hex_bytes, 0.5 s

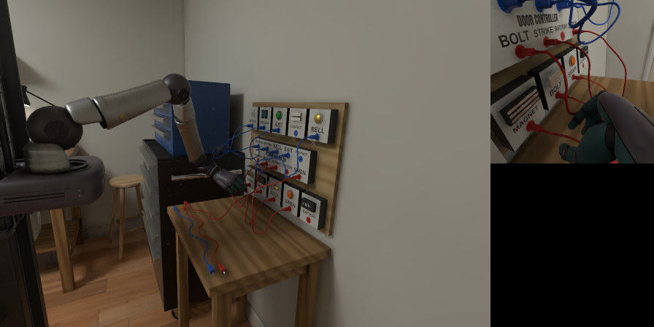R 1 354 1023, 64 71 30, 55 -14 -83, 12, tips 15 28 124, 15 66 125, 7 45 72, -10 40 64, -21 39 59. Base. Camera 456, 1 23 97, 100 -4 0

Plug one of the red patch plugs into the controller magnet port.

61B7784CEB6C8A44F7E3A8008008008008008007F47FC8128007FF81C8008008007FC7FF7FF
